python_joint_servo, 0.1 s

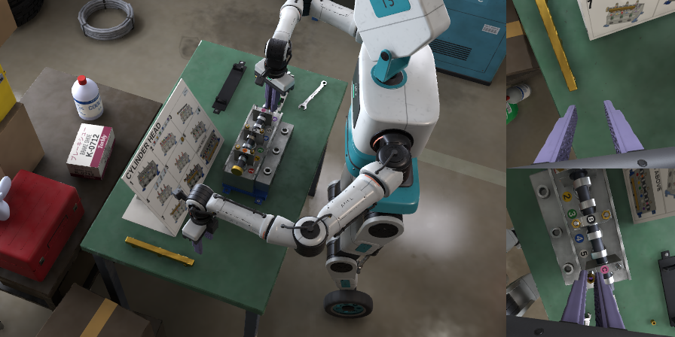R joints 86 35 -79 115 -89 100 -151, 385 -113 997, 0 0 -100, 77 -63 0, 12. L joints 81 50 -83 71 85 -89 -5, 550 375 921, -1 -1 -100, -43 -90 1, 45. Torso joints 398. Base. Camera 401 1168 2517, 1 -56 -83, -100 -8 4
right.servo_j([1.495, 0.605, -1.373, 2.011, -1.558, 1.738, -2.627])
right.gripper.move(0.012)
left.servo_j([1.411, 0.865, -1.443, 1.233, 1.478, -1.545, -0.080])
left.gripper.move(0.045)
torso.move(0.398)
base.move(0.000, 0.000, 0.000)

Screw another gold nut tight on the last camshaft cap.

right.servo_j([1.486, 0.605, -1.380, 2.011, -1.571, 1.730, -2.628])
right.gripper.move(0.000)
base.move(0.000, 0.000, 0.001)
